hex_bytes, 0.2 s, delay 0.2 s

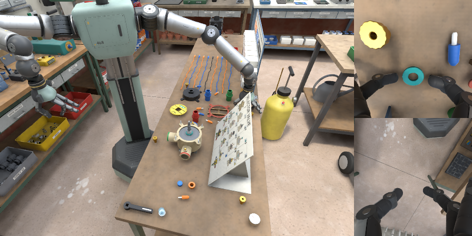R -593 565 716, 0 100 0, 97 0 25, 36, tips 0 -28 145, 23 99 133, 0 26 147, -23 101 131. L 404 852 1048, 0 100 1, -97 0 26, 47, tips 0 34 129, 23 -103 129, 0 -31 130, -23 -103 129. Base. Camera 857, -3 65 76, 100 5 0

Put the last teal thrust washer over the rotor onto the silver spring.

800800800800800800B6C8008008008008008008008008008008008007FA7FD806800800800A2C8007EE80180080080080081E7FE800800800800800800
